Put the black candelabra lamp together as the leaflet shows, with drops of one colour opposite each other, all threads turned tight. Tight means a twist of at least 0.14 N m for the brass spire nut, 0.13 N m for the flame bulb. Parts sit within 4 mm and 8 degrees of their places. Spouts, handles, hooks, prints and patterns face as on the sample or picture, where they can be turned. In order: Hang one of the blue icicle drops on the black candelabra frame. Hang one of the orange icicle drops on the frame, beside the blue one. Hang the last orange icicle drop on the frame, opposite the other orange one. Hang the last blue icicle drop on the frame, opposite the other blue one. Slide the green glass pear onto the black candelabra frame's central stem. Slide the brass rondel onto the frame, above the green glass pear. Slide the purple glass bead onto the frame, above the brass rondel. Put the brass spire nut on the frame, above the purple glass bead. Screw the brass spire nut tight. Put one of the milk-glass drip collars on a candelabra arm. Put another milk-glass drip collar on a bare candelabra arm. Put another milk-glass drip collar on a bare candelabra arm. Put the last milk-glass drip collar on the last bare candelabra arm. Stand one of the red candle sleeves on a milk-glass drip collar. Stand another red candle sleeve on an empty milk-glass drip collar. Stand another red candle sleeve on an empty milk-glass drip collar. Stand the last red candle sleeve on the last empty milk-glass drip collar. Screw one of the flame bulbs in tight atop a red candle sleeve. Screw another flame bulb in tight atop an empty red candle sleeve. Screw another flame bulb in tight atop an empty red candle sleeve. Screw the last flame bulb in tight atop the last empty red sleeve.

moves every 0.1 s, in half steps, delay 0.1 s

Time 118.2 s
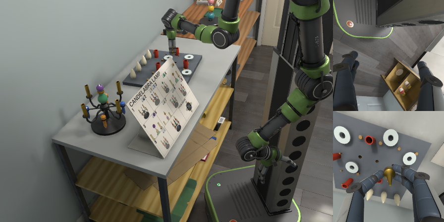C538 R496712660500600500502500400017t500482645i512517647m488517646e560658583 L604764469538592507590461517126t500575645i512426647m488426647e621653473

R487492480500492500500
R471488459500484500500
R448482434500474500500
R432476414500466500500
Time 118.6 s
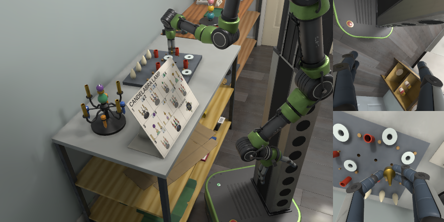C538 R494711657500600500506500400017t500482645i512517647m488517646e561658583 L604764469539592507590461517126t500575645i512426647m488426647e621653473

R419472401500462500500
R414470394500458500500
R413470393500458500500
R413470393498458501500
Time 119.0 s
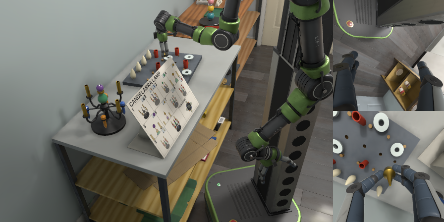C538 R482707642500600501526500403017t500482645i512517647m488517646e560658580 L604764469539592507590461517126t500575645i512426647m488426647e621653473

R414470394497458500500
R416470393497458500500
R416470393497458500500
R415470392498456501500
